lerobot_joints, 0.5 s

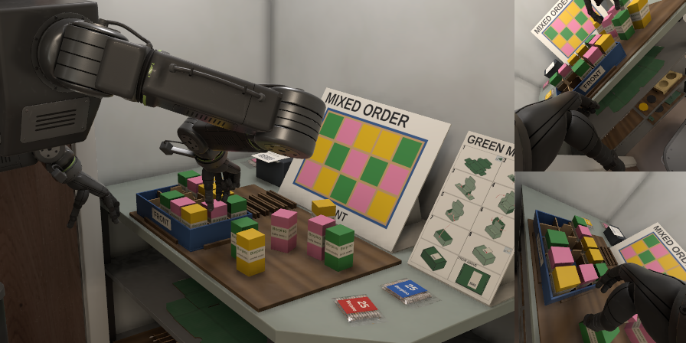R joints 68 43 -103 126 26 -62 70, 407 -66 126, -2 -2 -100, 87 49 -3, 44, tips 13 11 104, 20 67 105, 6 67 105, -8 34 55, -18 33 50. L joints -45 9 -9 140 0 -62 1, 240 156 53, -8 0 -100, -98 21 8, 81, tips 13 10 103, 18 -89 104, 3 -90 105, -11 -90 102, -24 -88 86. Torso joints 798. Base. Camera -448 -1187 678, 62 72 -33, 76 -65 0
{"right_j1.pos": 68.5, "right_j2.pos": 43.4, "right_j3.pos": -103.3, "right_j4.pos": 125.7, "right_j5.pos": 25.8, "right_j6.pos": -62.0, "right_j7.pos": 70.5, "right_grip.pos": 55, "right_thumb_x.pos": 12.5, "right_thumb_y.pos": 10.5, "right_thumb_z.pos": 104.5, "right_index_x.pos": 20.1, "right_index_y.pos": 67.3, "right_index_z.pos": 105.1, "right_middle_x.pos": 5.7, "right_middle_y.pos": 67.0, "right_middle_z.pos": 104.9, "right_ring_x.pos": -8.0, "right_ring_y.pos": 33.5, "right_ring_z.pos": 55.4, "right_little_x.pos": -17.5, "right_little_y.pos": 32.9, "right_little_z.pos": 50.1, "left_j1.pos": -45.0, "left_j2.pos": 8.7, "left_j3.pos": -9.1, "left_j4.pos": 140.2, "left_j5.pos": 0.0, "left_j6.pos": -62.0, "left_j7.pos": 0.7, "left_grip.pos": 100, "left_thumb_x.pos": 12.7, "left_thumb_y.pos": 10.3, "left_thumb_z.pos": 103.3, "left_index_x.pos": 17.7, "left_index_y.pos": -89.1, "left_index_z.pos": 104.2, "left_middle_x.pos": 3.3, "left_middle_y.pos": -89.5, "left_middle_z.pos": 105.2, "left_ring_x.pos": -10.5, "left_ring_y.pos": -90.1, "left_ring_z.pos": 102.1, "left_little_x.pos": -23.6, "left_little_y.pos": -87.9, "left_little_z.pos": 85.7, "t1.pos": 798.2, "forward.pos": 0.0, "left.pos": 0.0, "turn_left.pos": 0.0}

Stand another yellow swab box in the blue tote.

{"right_j1.pos": 62.9, "right_j2.pos": 54.0, "right_j3.pos": -101.0, "right_j4.pos": 130.2, "right_j5.pos": 17.8, "right_j6.pos": -71.2, "right_j7.pos": 86.8, "right_grip.pos": 55, "right_thumb_x.pos": 12.7, "right_thumb_y.pos": 10.8, "right_thumb_z.pos": 104.5, "right_index_x.pos": 20.0, "right_index_y.pos": 66.9, "right_index_z.pos": 105.2, "right_middle_x.pos": 5.7, "right_middle_y.pos": 66.8, "right_middle_z.pos": 104.9, "right_ring_x.pos": -8.0, "right_ring_y.pos": 34.0, "right_ring_z.pos": 55.2, "right_little_x.pos": -17.7, "right_little_y.pos": 33.3, "right_little_z.pos": 49.6, "left_j1.pos": -45.0, "left_j2.pos": 8.7, "left_j3.pos": -9.1, "left_j4.pos": 140.1, "left_j5.pos": 0.0, "left_j6.pos": -61.8, "left_j7.pos": 0.7, "left_grip.pos": 100, "left_thumb_x.pos": 12.6, "left_thumb_y.pos": 10.3, "left_thumb_z.pos": 103.3, "left_index_x.pos": 17.7, "left_index_y.pos": -89.0, "left_index_z.pos": 104.3, "left_middle_x.pos": 3.3, "left_middle_y.pos": -89.5, "left_middle_z.pos": 105.3, "left_ring_x.pos": -10.6, "left_ring_y.pos": -90.1, "left_ring_z.pos": 102.1, "left_little_x.pos": -23.6, "left_little_y.pos": -87.9, "left_little_z.pos": 85.7, "t1.pos": 798.5, "forward.pos": 0.0, "left.pos": 0.0, "turn_left.pos": 0.0}
